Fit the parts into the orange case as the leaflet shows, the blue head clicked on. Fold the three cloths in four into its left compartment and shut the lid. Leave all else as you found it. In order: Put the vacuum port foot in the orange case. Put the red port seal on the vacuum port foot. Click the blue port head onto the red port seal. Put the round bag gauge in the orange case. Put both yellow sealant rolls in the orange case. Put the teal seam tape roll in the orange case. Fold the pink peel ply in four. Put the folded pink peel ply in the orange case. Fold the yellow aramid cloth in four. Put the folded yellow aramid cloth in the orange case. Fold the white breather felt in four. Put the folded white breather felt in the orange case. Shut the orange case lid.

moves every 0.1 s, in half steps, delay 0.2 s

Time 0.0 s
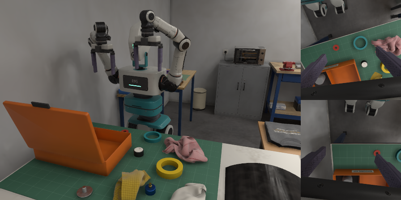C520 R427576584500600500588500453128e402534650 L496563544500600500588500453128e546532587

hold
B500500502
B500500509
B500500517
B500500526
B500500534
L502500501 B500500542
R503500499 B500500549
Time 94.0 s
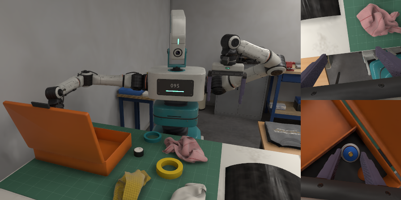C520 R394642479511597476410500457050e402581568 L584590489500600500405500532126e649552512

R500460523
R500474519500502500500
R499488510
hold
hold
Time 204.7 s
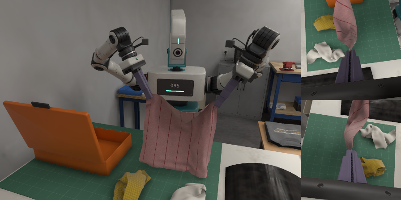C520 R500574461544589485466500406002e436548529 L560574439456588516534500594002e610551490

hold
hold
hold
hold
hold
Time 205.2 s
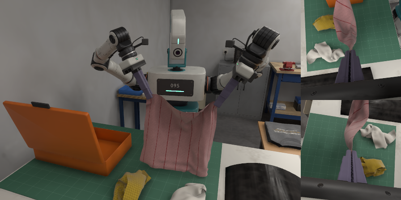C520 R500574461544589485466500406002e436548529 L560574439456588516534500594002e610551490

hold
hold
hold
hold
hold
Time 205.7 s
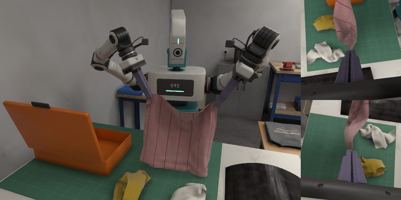C520 R500574461544589485466500406002e436548529 L560574439456588516534500594002e610551490

hold
hold
R499502497498500499500 L501502496
R495504496 L500502494499500502500
R492508493 L501502492
R491510490 L501504490
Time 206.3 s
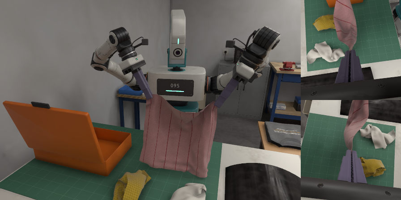C520 R499574460544588484467500406002e436548529 L560574439456588516534500594002e610551490

R491510490 L500504487500498500500
R493508491 L500504487
R494506494 L501504492
R495504496 L502502494
hold
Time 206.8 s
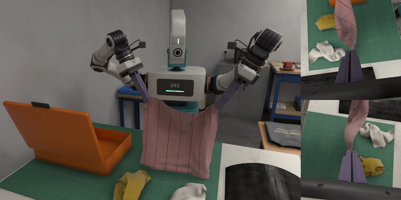C520 R497577458544588484467500406002e435549529 L560575436455588516533500594002e607552489

hold
R500500500
L500500500
hold
hold
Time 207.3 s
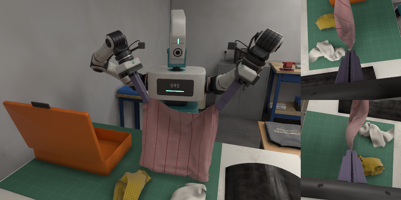C520 R496577458544588484467500406002e435550529 L560575435455588516533500594002e605552489

hold
hold
hold
hold
hold
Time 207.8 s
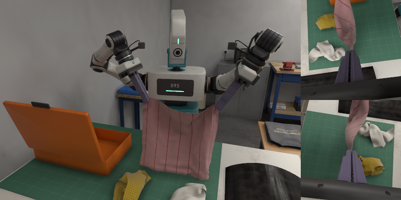C520 R496577458544588484467500406002e435550529 L560575435455588516533500594002e605552489

hold
hold
hold
hold
hold
hold
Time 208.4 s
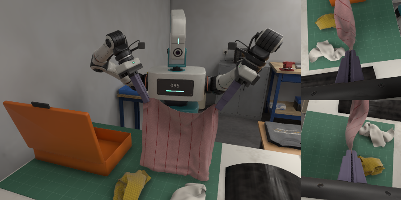C520 R496577458544588484467500406002e435550529 L560575435455588516533500594002e605552489

hold
R500512500501500504500 L500512500
R500526500503500510500 L500526500499500497500
R502540501505502515500 L500540500498500495500
R501546503507502517500 L501546503498500493500
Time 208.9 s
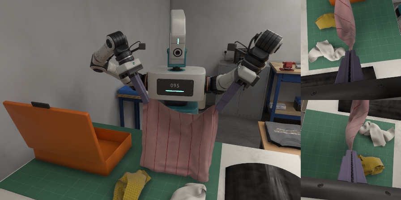C520 R496579458542589484467499406002e435550529 L560577435456588515533500594002e607552489

R501544509507500515500 L501544509498502493500
R504540514506500513500 L504540514498502493500
R505538523504500512500 L509538522498500493500
R508536531502500511500 L512536532498500495500e553504517
R513532536503500510500 L515534537498500495500
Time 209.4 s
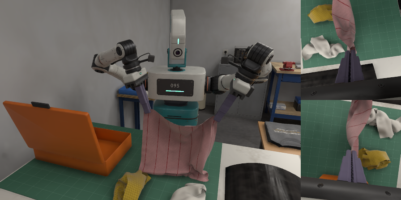C520 R497591460529595490466500406002e438550526 L561589437462592514534500594002e617556489

R515532537503500510500 L513532541498500493500
R513532536504500508500 L514532539
R511532534504500508500e495494507 L513532536499500496500
R511532534e493496508 L511532534
R511532534501500503500e491500507 L511532534
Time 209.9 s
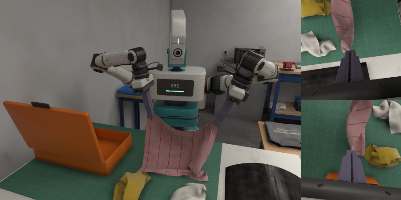C520 R500600470520598492466499406002e436550528 L565599448467594511533500594002e631558494

R511532534501500503500 L513534534501500498500
R513532534 L513532534
R513532534502500501500 L513532536499500497500
R511530534503500503500 L513532536
R511530536 L513530536501502498500
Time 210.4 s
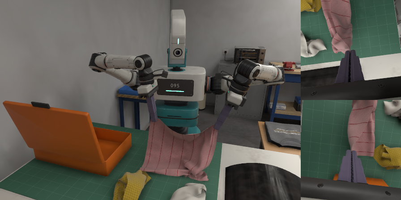C520 R504609479517598493466499406002e434550530 L568608457469594511533500594002e641562499

R513530536501500503500 L513530534501502498500
R511530536 L513530536501500498500
R511528536501500503500 L512528538501500498500
R513528536 L513528536499500497500
R513528536501500503500e503494503 L515528537e522508523
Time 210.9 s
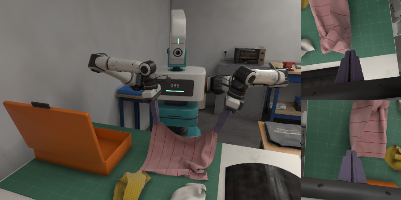C520 R507617489515599494466500406002e432551531 L571616467471595510533500594002e649567504

R512526538 L514526539501500498500
R514522539 L514524539
R514522539 L514524539501500498500
R515522537 L514522539
R510518531 L510516531501500498500
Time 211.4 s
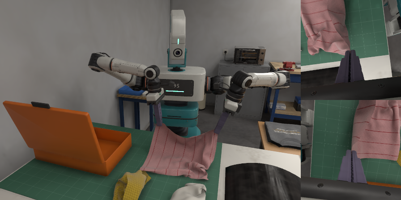C520 R511624499513599495466499406002e433550531 L575624478472596509533500594002e656570510

R507512522 L507510522
L503506510
R501500503 L501502503
hold
hold
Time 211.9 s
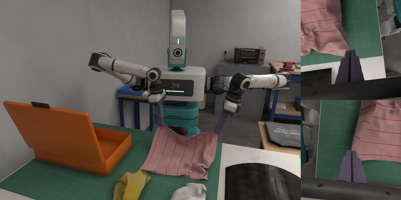C520 R513628505514599495466499406002e433549531 L577627484473596510533500594002e660573514

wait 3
R494490492 L497490490
R490476481 L495478479
R484464473 L492466468500502500500
R482456468501500498500 L490458463
R480454466e491492514 L489456458499500502500
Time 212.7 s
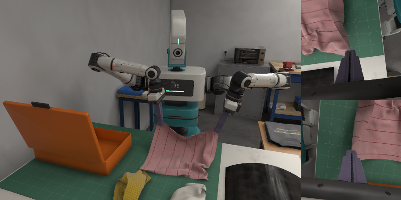C520 R511624503514599495466500406002e432550532 L577624481473596510533500594002e659572513

R480454466498500499500 L489456458
R480454466498500499500 L489454460499500502500e472472482
R480454466 L489454460
R478454465499502497500 L489454460499500502500
R481454464498502495500 L489454460501500504500
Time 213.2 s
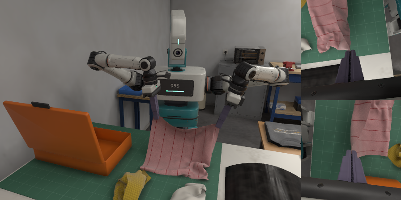C520 R506611493515599495467500406002e430548534 L574611470472595510534500594002e652566507

R483454464498500495500 L490454463501500504500
R483454464498500495500 L488454462501500504500
R483456464496500492500 L488452462501500504500
R483456464496500492500 L488452462502500505500
R483454464498500493500 L488452462502500507500
